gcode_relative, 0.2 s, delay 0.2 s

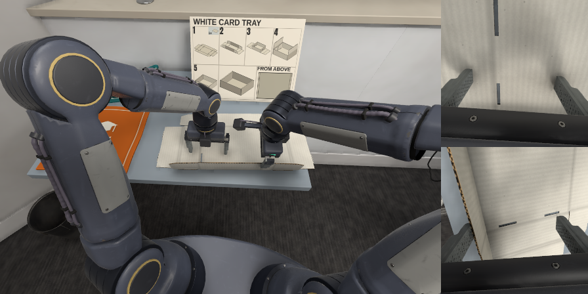R 433 -50 84, 30 5 -95, 94 15 31, 110. L 437 129 15, 1 0 -100, 11 -99 0, 110. Base. Camera 43 13 594, 58 11 -81, 18 -98 0

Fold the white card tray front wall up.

T1 G91 G1 X8.2 Y1.6 Z-1.3 A-0.2 B1.4 C-0.3 S110.0
